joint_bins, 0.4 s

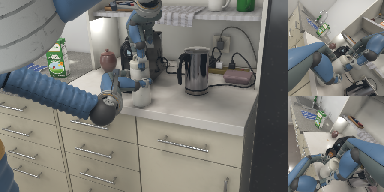R joints 112 31 41 74 110 26 -163, 879 -284 1091, 0 0 -100, 94 33 0, 44, tips 26 26 198, 26 122 200, 11 70 119, -18 65 106. L joints 68 -22 54 39 -2 66 29, 873 -278 1018, 77 -62 -14, -62 -78 0, 66, tips 26 -27 198, 37 -119 199, 8 -120 200, -22 -119 194. Torso joints 437. Camera -227 -475 1445, 90 15 -41, 13 -99 -6

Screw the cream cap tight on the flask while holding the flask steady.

142 112 98 136 118 115 182 41 130 154 122 132 103 122 128 127 122 128 128 122 128 128 128 129 128 128 128 86 128 128 128 128 128 128 128 128 128 128 128 128 128
